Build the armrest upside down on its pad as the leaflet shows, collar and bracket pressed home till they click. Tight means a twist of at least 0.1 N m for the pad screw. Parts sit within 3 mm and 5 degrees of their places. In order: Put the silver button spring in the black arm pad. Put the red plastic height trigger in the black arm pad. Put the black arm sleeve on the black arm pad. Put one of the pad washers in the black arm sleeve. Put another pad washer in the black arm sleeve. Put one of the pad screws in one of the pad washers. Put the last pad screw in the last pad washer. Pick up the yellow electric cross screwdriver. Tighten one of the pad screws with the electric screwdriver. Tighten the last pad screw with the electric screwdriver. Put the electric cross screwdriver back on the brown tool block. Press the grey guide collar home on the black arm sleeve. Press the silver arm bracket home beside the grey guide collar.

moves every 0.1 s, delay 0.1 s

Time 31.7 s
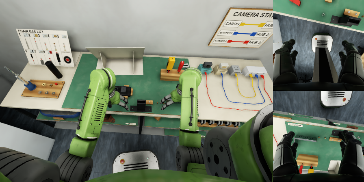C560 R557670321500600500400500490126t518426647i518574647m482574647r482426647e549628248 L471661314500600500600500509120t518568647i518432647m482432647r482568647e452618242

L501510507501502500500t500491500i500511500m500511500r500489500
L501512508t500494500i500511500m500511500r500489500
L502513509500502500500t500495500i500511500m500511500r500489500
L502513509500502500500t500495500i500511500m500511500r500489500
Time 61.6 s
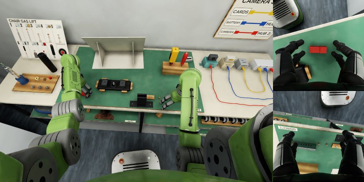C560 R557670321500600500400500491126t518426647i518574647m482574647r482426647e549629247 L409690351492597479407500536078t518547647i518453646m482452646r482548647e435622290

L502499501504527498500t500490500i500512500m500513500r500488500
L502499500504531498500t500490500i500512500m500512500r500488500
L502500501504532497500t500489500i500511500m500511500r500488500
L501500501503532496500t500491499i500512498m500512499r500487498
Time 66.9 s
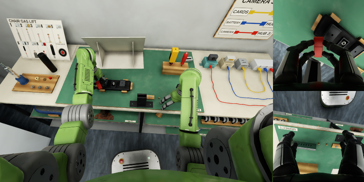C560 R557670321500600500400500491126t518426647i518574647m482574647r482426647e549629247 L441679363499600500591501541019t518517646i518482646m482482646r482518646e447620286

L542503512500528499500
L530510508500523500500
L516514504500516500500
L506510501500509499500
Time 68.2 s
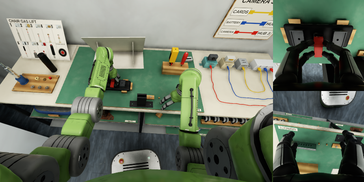C560 R557670321500600500400500490126t518426647i518574647m482574647r482426647e549629247 L461685368500600499600500492019t518517646i518482646m482482646r482518646e455617292

L500509498
L499508499
L499506499
L500504499
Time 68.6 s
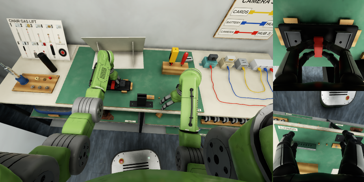C560 R557670321500600500400500491126t518426647i518574647m482574647r482426647e549629247 L460689368500600499600500492019t518517646i518482646m482482646r482518646e455618292

hold
hold
hold
L500500499t500494498i500508498m500508498r500492498
L500499499t500501500i500501500m500501500r500499500
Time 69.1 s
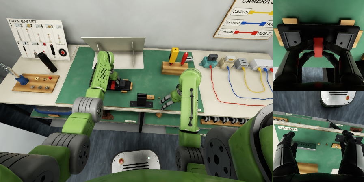C560 R557670321500600500400500491126t518426647i518574647m482574647r482426647e549629247 L460690369500600500600500492019t518517646i518481646m482482646r482518646e455618292

Li500499500m500499500r500501500
Lt500501500i500498500m500498500r500501500
Lt500501500i500498500m500498500r500502500
Lt500503500i500497500m500498500r500502500
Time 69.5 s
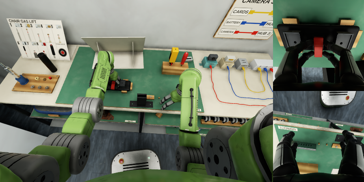C560 R557670321500600500400500491126t518426647i518574647m482574647r482426647e549629247 L461690368500600500600500492024t518519647i518479647m482480647r482520646e455618292

Lt500507500i500494500m500495500r500505500
Lt500505500i500496500
hold
Lr500502500
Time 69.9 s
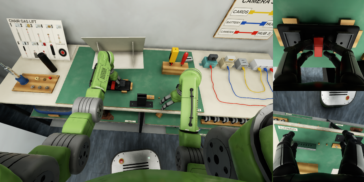C560 R557670321500600500400500491126t518426647i518574647m482574647r482426647e549629247 L461690368500600500600500492034t518525647i518475647m482475647r482524647e455618292

L500497499t500502500i500498500m500498500r500503500
L500487499500499500500t500507500i500493500m500493500r500507500
L501476498500496500500
L508469494500487500500
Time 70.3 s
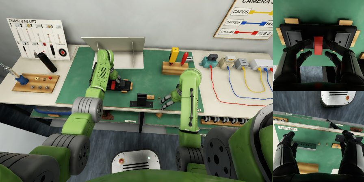C560 R557670321500600500400500491126t518426647i518574647m482574647r482426647e549629247 L461685368500600500600500495044t518530647i518470647m482470647r482530647e455617291

L516466488500477500500
L524467483500471500500r500501500
L530469480500468500500
L533472478499468500500
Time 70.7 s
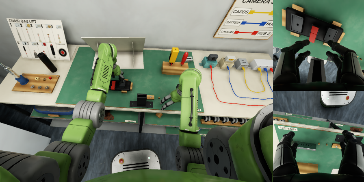C560 R557670321500600500400500491126t518426647i518574647m482574647r482426647e549629247 L470671362500600501594500535048t518532647i518468647m482468647r482532647e458618285

L535476476499468499500
L537480475499467500500
L539484474498467500500
L540489473499467499500
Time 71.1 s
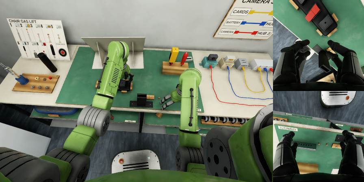C560 R557670321500600500400500491126t518426647i518574647m482574647r482426647e549629247 L484662353500600501571499571048t518532647i518468647m482468647r482532647e462618281

L540493473499467500500
L540499473499468500500
L539503474499469500500
L532506478499474499500
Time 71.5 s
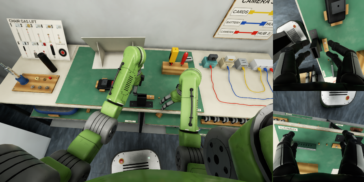C560 R557670321500600500400500491126t518426647i518574647m482574647r482426647e549629247 L504661340499600501523500597048t518532647i518468647m482468647r482532647e470621274

L523506484500481499500
L512504491500489500500
L503501496
hold
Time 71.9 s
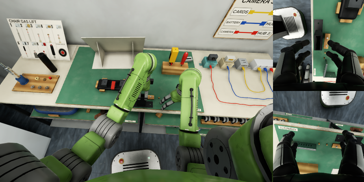C560 R557671321500600500400500490126t518426647i518574647m482574647r482426647e549629247 L510663336499600501504499600048t518532647i518468647m482468647r482532647e472624273

hold
hold
hold
hold
L499509499500500499500
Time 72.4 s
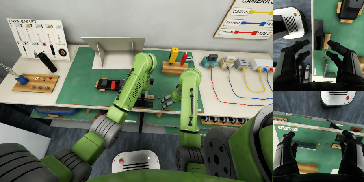C560 R557670321500600500400500490126t518426647i518574647m482574647r482426647e549629247 L510663336500600500505500600048t518532647i518468647m482468647r482532647e472624273

L498519500
L497523500
L498522499
L499519499
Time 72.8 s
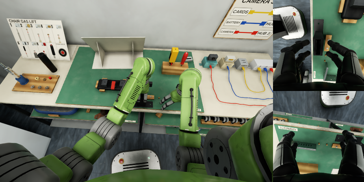C560 R557670321500600500400500491126t518426647i518574647m482574647r482426647e549629247 L509672336500600500505500600048t518532647i518468647m482468647r482532647e471628271

L500513499
L500506498
hold
L499500499
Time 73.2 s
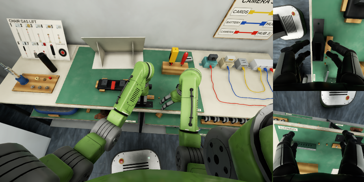C560 R557670321500600500400500491126t518426647i518574647m482574647r482426647e549629247 L510676336500600500505500600048t518532647i518468647m482468647r482532647e471630271

hold
Lt500497500i500503500m500503500r500497500
Lt500495500i500505500m500506500r500495500
Lt500495500i500505500
Lt500495500i500505500m500506500r500495500
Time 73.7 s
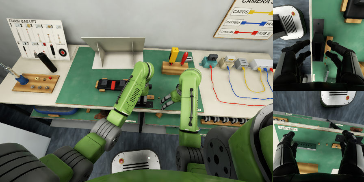C560 R557670321500600500400500491126t518426647i518574647m482574647r482426647e549629247 L510676336500600500505500600042t518529647i518471647m482471647r482529647e471630271

Lt500495500i500505500m500506500r500495500
Lt500495500i500505500m500506500r500495500
Lt500495500i500505500m500506500r500495500
Lt500495500i500505500m500501500r500495500
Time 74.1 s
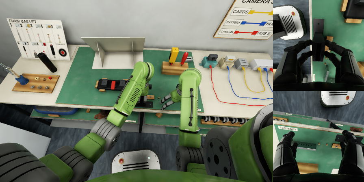C560 R557670321500600500400500491126t518426647i518574647m482574647r482426647e549629247 L510676336500600500505500600029t518522647i518477647m482478647r482523647e471630271

Lt500497500i500505500r500495500
Lt500499500i500502500m500503499r500499500
Lt500489496i500517494m500519493r500485494
Lt500479490i500531485m500534484r500471486
Lt500471485i500540477m500541477r500461478
Lt500472486i500538479m500539478r500462479
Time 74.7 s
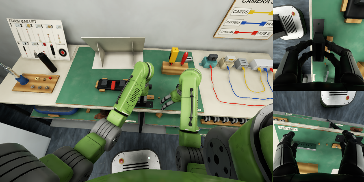C560 R557670321500600500400500491126t518426647i518574647m482574647r482426647e549629247 L510676336500600500505500600024t518520646i518480646m482480646r482520646e471630271

hold
Lm500539479
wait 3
L498484500
L494470502499501500500
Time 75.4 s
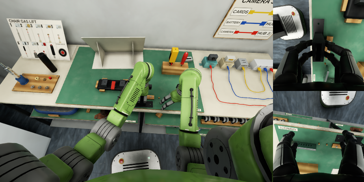C560 R557671321500600500400500491126t518426647i518574647m482574647r482426647e549629247 L509674336500600500505500600023t518519646i518480646m482480646r482519646e471629271

L484466511
L473468519
L465475525
L460482529500501500500
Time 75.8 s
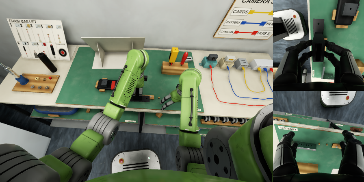C560 R557670321500600500400500490126t518426647i518574647m482574647r482426647e549629247 L499661344501600499506501600023t518519646i518480646m482480646r482519646e469622277

L458487530
L458490530
L459492529
L459493529501501500500
